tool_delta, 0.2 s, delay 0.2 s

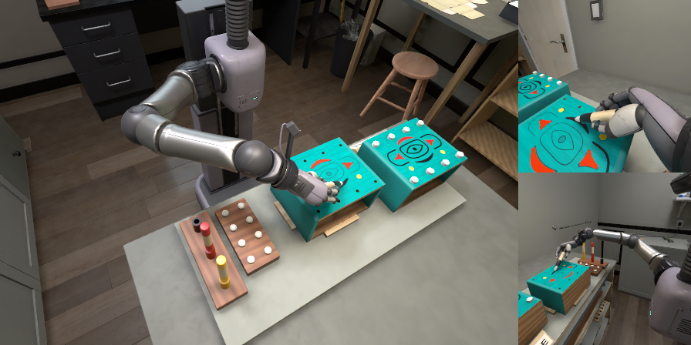R 177 520 355, 58 66 48, 63 1 -77, 11, tips 12 27 105, 20 52 105, 5 50 105, -9 36 47. Base. Camera 708, 4 80 60, 100 -4 0

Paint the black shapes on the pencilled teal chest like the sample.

R481495478500500500489t501515495i499490496m500494498r500500500 B500500500
